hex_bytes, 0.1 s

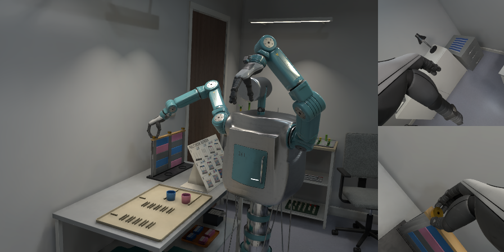R -205 468 2097, 0 100 0, -97 0 26, 20, tips 15 30 124, 22 65 126, 5 65 125. L 202 125 1237, 0 100 0, 70 0 71, 96, tips 15 12 123, 21 -106 124, 4 -106 125. Base. Camera 750, 1 18 98, 100 -4 0

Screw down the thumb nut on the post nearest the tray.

8068078018008039DFF2B800800800800800800800800800800800800800800800000800800800800800800800800800800800800
